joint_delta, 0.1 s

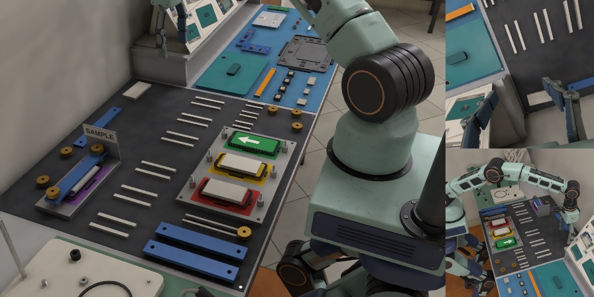R joints 32 57 4 51 -3 73 -26, 603 -335 936, 1 1 -100, 6 100 1, 95. Torso joints 341. Base. Camera 33 683 1477, 30 -73 -62, -92 -38 0

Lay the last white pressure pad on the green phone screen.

R500501500499500500499501 B501495499
